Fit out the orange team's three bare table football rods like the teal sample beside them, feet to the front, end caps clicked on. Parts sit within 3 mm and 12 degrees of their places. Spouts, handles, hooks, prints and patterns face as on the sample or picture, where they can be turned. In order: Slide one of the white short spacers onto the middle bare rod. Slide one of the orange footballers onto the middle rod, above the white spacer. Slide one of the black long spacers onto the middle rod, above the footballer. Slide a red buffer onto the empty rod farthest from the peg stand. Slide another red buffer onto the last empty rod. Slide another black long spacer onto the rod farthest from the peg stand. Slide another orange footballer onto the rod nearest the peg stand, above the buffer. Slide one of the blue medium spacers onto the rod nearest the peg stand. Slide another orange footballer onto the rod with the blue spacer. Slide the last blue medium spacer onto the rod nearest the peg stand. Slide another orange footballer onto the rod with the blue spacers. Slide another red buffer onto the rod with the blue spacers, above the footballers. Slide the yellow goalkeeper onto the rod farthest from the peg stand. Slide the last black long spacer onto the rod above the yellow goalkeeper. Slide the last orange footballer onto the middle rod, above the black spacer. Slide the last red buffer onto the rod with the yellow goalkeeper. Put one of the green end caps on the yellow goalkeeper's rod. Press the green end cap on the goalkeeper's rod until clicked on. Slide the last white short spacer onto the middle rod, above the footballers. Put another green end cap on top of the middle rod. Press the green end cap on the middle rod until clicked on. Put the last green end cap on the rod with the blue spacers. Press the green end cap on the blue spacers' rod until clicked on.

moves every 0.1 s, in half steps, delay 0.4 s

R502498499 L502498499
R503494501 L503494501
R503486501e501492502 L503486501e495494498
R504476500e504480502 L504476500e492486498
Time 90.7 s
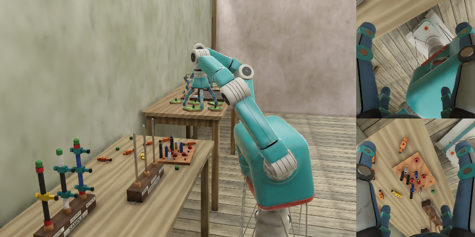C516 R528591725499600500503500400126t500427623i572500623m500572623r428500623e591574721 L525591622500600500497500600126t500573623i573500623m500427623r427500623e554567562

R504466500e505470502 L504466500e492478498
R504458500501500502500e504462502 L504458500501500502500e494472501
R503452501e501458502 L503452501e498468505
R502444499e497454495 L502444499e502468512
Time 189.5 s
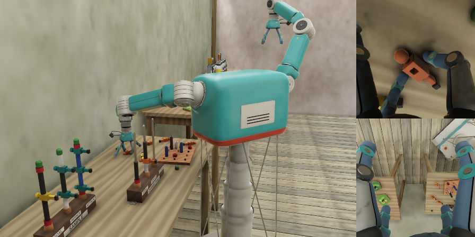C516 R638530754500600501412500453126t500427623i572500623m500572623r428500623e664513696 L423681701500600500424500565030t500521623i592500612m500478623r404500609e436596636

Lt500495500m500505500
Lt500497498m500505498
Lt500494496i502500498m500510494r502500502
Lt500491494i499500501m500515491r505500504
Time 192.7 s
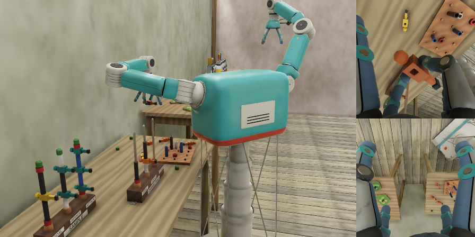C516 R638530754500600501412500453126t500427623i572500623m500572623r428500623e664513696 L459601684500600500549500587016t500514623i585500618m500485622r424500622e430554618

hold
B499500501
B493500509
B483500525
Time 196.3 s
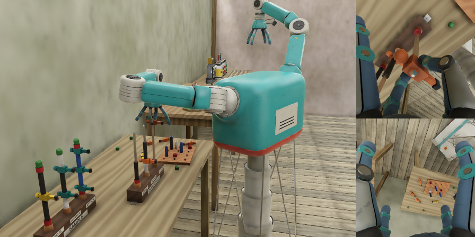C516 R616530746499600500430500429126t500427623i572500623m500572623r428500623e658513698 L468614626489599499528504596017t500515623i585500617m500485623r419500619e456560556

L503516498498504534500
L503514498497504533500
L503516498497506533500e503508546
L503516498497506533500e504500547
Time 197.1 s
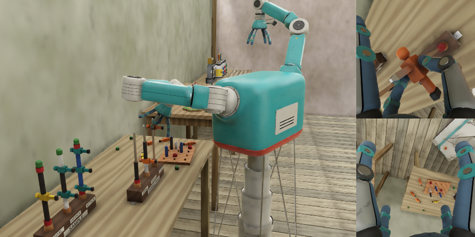C516 R616530746499600500430500429126t500427623i572500623m500572623r428500623e658513698 L469621626442582499527520594017t500514623i584500618m500484623r418500618e456562571

L501576497
L501580497
L501574497
L501574497
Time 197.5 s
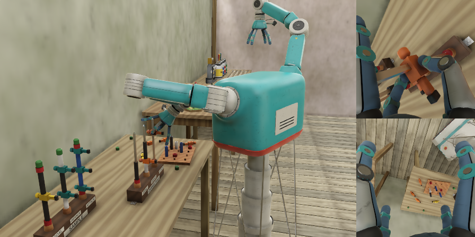C516 R616530746500600500430500429126t500427623i572500623m500572623r428500623e658513698 L469630626433574500527524593017t500514623i584500618m500484623r418500618e457564579

L501572497e506544517
L501560497e506536513
L501542497
L501520497
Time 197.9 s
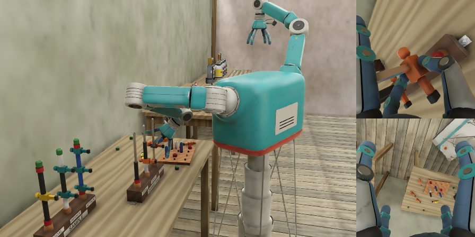C516 R616530746499600500430500429126t500427623i572500623m500572623r428500623e658513698 L469647626433574500527524593017t500514623i584500618m500484623r418500618e457576582

hold
hold
hold
L501500497t500498499i502500498m500504498
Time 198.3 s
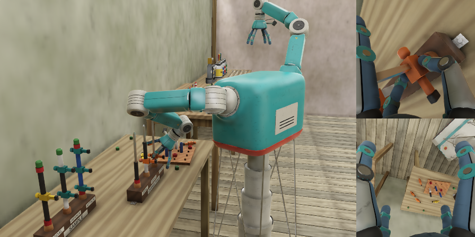C516 R616530746499600500430500429126t500427623i572500623m500572623r428500623e658513698 L469658626433574500527524593017t500514623i584500618m500484623r418500618e458582584

L502500499t500499500i501500500m500501500
L502496499t500501500m500498500
L500490500t500503500m500497500
L500468500t500504500m500496500
L500442500t500507500i504500498m500494500r496500498
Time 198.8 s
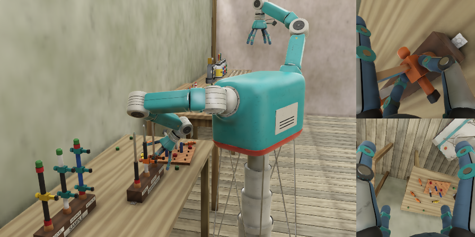C516 R616530746499600500430500429126t500427623i572500623m500572623r428500623e658513698 L469659626433574500527524593018t500515623i583500619m500483624r418500618e458582584

L500414500i507500495m500496500r491500494
L499396498i507500495r490500493
L501388497499500498500i507500494r491500493
L501390497498498494500i506500495r494500495
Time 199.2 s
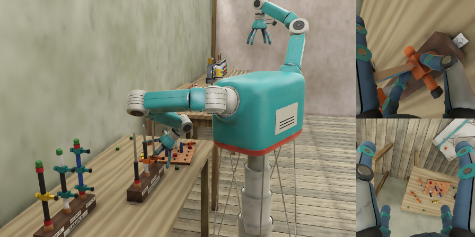C516 R616530746499600500430500429126t500427623i572500623m500572623r428500623e658513698 L469653626433574500527524593027t500520624i585500617m500479624r417500618e457578583

L500388500500496486500i503500497r496500497
L497392499502494477500i503500497e506424444
L497412499502494470500i503500497r499500499e507440441
L497428502502494463500e509460447
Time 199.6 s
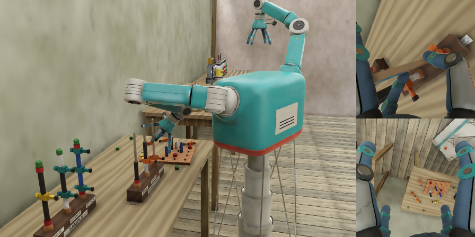C516 R616530746499600500430500429126t500427623i572500623m500572623r428500623e658513698 L469630625435576499527524593033t500523624i592500612m500477624r406500610e456563577

L500436512502494463500e507468460
L507432522502494463500r497500497e508474483
L521430544502496470500r497500497
L531434566502496477500
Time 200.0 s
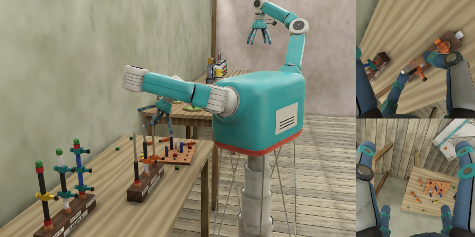C516 R616530745499600500430500429126t500427623i572500623m500572623r428500623e658513698 L469612626453588498527517595033t500523624i595500609m500477624r405500610e458551565

L539464582501498483500r497500497
L543498589500498488500
L540536584501498490500
L536560574502498492500
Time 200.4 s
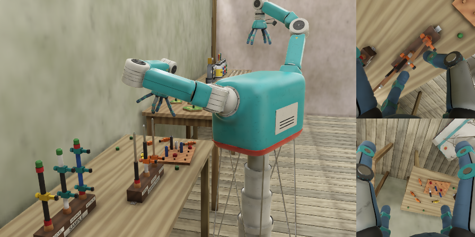C516 R616530745499600500430500429126t500427623i572500623m500572623r428500623e658513698 L473598635474596499527509596033t500523624i596500608m500477624r406500611e460545568

L533574567502498492500
L532578565502498492500
L532580565502498492500e519546566
L531580563502498492500
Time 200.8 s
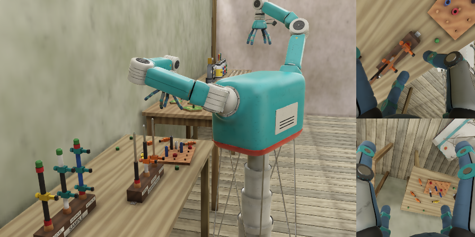C516 R616530746499600500430500429126t500427623i572500623m500572623r428500623e658513698 L482604653482598498526507596033t500523624i596500608m500477624r406500611e462550587

L528578563502498492500
L531580563502498492500
L532580565502498492500
L531578563502498492500
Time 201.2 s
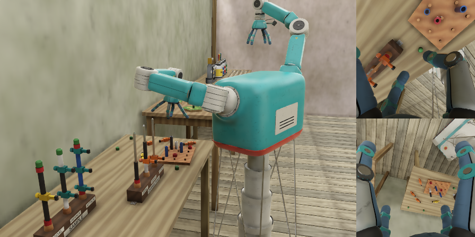C516 R616530746499600500430500429126t500427623i572500623m500572623r428500623e658513698 L488621667488599498525505597033t500523624i596500608m500477624r406500611e466560601

L531578563502500492500
L530576561503500493500
L526566552503498493500
L520550539
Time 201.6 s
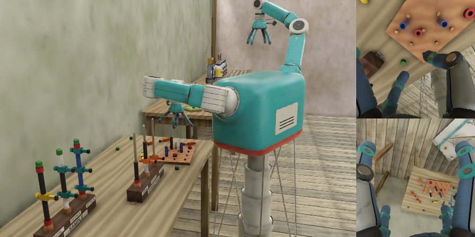C516 R616530746499600500430500429126t500427623i572500623m500572623r428500623e658513698 L495639681495600498523503597033t500523624i596500608m500477624r406500611e473572614

L511526521501500497500
L504506507502500499500
hold
hold
